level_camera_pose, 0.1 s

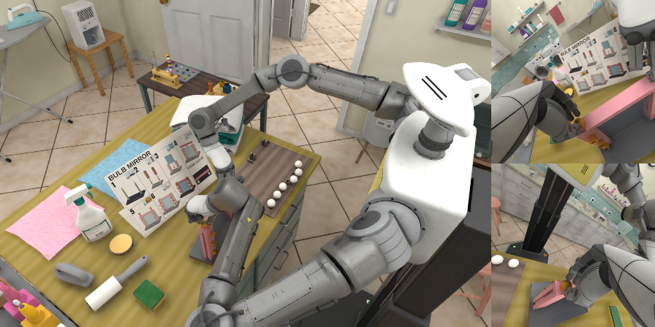R -78 872 757, -1 100 -1, 57 0 -83, 13, tips 16 36 134, 26 65 136, 7 65 135, -11 44 71. L -140 871 580, 1 100 1, 94 -1 -34, 13, tips 16 -36 134, 26 -65 136, 7 -65 135, -11 -43 71. Base. Camera 1120, 0 72 69, 100 1 0
R481718439499600499557500417013t500500500i500500500m500500500r500500500 L465718395501600501594499466013t500500500i500500500m500500500r500500500 B500500500

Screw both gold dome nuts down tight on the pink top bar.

R481720439500600500544500410013t500501500m500500501 L465720395500600500589500454013t500499500i500501500m500500501r500500501
